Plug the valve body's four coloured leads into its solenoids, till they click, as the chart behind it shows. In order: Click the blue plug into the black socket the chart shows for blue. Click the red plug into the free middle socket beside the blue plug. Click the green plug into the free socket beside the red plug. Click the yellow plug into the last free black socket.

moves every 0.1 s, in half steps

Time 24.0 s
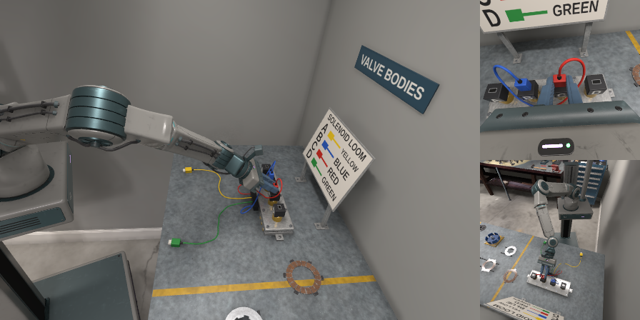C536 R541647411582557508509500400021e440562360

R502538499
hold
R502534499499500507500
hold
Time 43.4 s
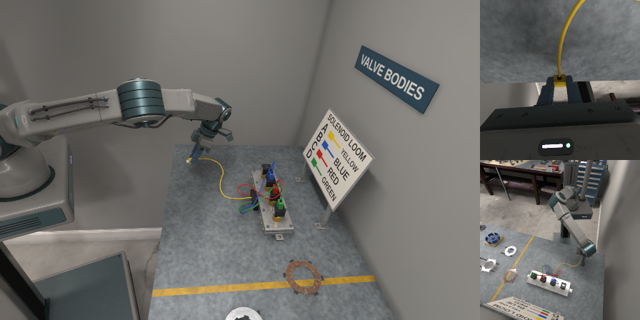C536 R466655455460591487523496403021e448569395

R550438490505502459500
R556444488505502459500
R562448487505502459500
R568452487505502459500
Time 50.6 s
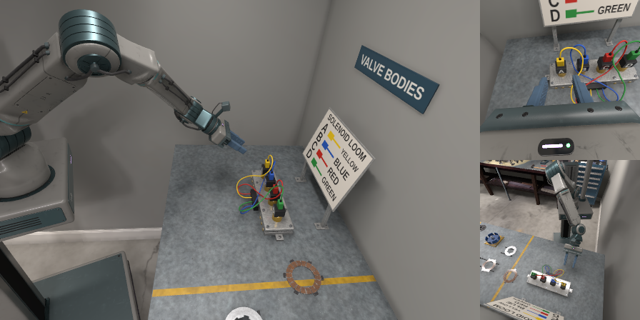C536 R514630444580560507509500400044e431536384

done
